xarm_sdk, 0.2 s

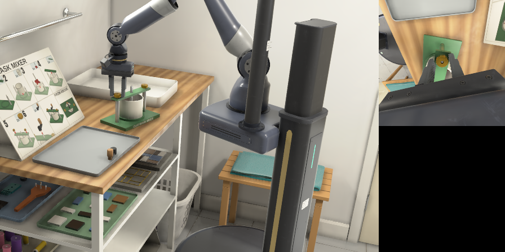R 451 293 133, -1 0 -100, 84 54 -1, 32. Base. Camera -926 1540 769, 59 -72 -38, -76 -65 7
arm.set_servo_cartesian([450.7, 293.4, 132.7, -179.7, -0.1, 122.6])
arm.set_gripper_position(249)
base.move(0.0, 0.0, 0.0)

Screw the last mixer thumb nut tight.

arm.set_servo_cartesian([450.5, 293.4, 131.9, -179.6, -0.1, 152.1])
base.move(0.3, -0.1, 0.0)
